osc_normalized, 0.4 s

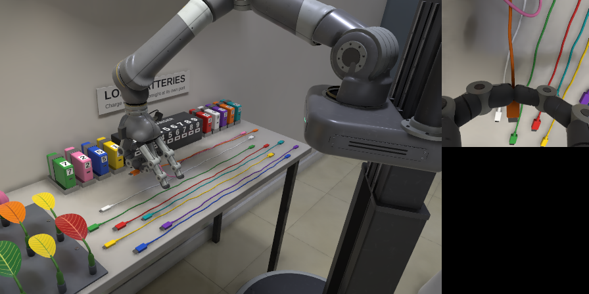R 591 69 85, -6 2 -100, -94 33 6, 0, tips 0 -13 158, 30 117 163, 0 7 160, -30 115 164. Base. Camera 224 848 608, 16 -88 -46, -97 -22 8

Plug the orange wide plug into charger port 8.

[-0.012, 0.002, 0.002, 0.000, 0.000, 0.000, 1.00, 0.000, 0.013, -0.006, 0.000, -0.011, 0.007, 0.000, -0.021, -0.014, 0.000, -0.008, 0.010, 0.000, 0.000, 0.000]
